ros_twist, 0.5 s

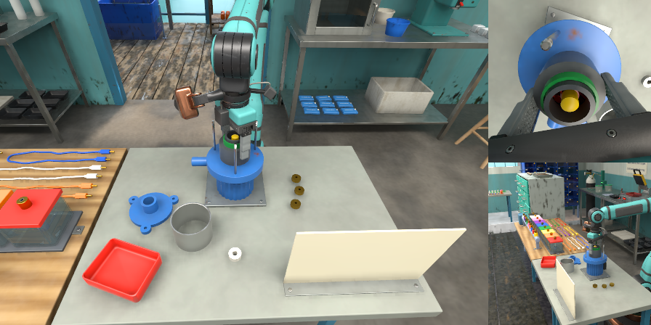R 389 -53 164, 0 0 -100, 87 50 0, 78. Camera 927 -60 582, -75 4 -66, 4 100 2

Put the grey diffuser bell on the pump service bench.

twist: {linear: {x: -0.002, y: -0.002, z: 0.135}, angular: {x: 0.00, y: 0.00, z: 0.03}}
gripper: {position: 0.070}
